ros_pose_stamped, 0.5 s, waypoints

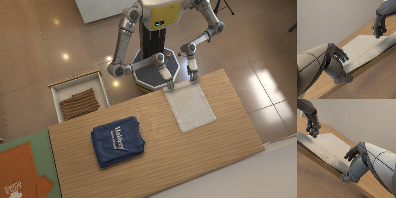R 486 -72 849, 36 9 -93, 93 9 36, 56, tips 13 15 134, 25 87 136, 7 88 135, -11 88 131. L 484 105 849, 35 -8 -93, -93 8 -36, 56, tips 13 -15 134, 24 -87 136, 7 -87 136, -12 -88 131. Base. Camera 1081 -469 2459, -31 11 -94, 33 94 0
right_pose: {position: {x: 0.4859, y: -0.0715, z: 0.8489}, orientation: {x: 0.657, y: 0.730, z: 0.156, w: 0.104}}
right_gripper: {position: 0.0564}
right_thumb: {thumb_x: 0.0128, thumb_y: 0.0150, thumb_z: 0.1339}
right_index: {index_x: 0.0248, index_y: 0.0875, index_z: 0.1355}
right_middle: {middle_x: 0.0066, middle_y: 0.0876, middle_z: 0.1352}
right_ring: {ring_x: -0.0114, ring_y: 0.0876, ring_z: 0.1315}
left_pose: {position: {x: 0.4838, y: 0.1053, z: 0.8491}, orientation: {x: -0.661, y: 0.728, z: -0.150, w: 0.104}}
left_gripper: {position: 0.0557}
left_thumb: {thumb_x: 0.0127, thumb_y: -0.0151, thumb_z: 0.1342}
left_index: {index_x: 0.0244, index_y: -0.0868, index_z: 0.1359}
left_middle: {middle_x: 0.0068, middle_y: -0.0871, middle_z: 0.1359}
left_ring: {ring_x: -0.0117, ring_y: -0.0880, ring_z: 0.1311}
base: {forward: 0.0000, left: 0.0000, turn_left: 0.000}

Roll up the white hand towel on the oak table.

right_pose: {position: {x: 0.4812, y: -0.0714, z: 0.8174}, orientation: {x: 0.618, y: 0.699, z: 0.271, w: 0.237}}
right_gripper: {position: 0.0559}
right_thumb: {thumb_x: 0.0131, thumb_y: 0.0149, thumb_z: 0.1339}
right_index: {index_x: 0.0248, index_y: 0.0865, index_z: 0.1355}
right_middle: {middle_x: 0.0066, middle_y: 0.0867, middle_z: 0.1352}
right_ring: {ring_x: -0.0114, ring_y: 0.0875, ring_z: 0.1315}
left_pose: {position: {x: 0.4793, y: 0.1042, z: 0.8177}, orientation: {x: -0.621, y: 0.698, z: -0.270, w: 0.234}}
left_gripper: {position: 0.0566}
left_thumb: {thumb_x: 0.0130, thumb_y: -0.0148, thumb_z: 0.1342}
left_index: {index_x: 0.0244, index_y: -0.0870, index_z: 0.1359}
left_middle: {middle_x: 0.0068, middle_y: -0.0872, middle_z: 0.1359}
left_ring: {ring_x: -0.0116, ring_y: -0.0882, ring_z: 0.1311}
base: {forward: 0.0000, left: -0.0001, turn_left: 0.000}
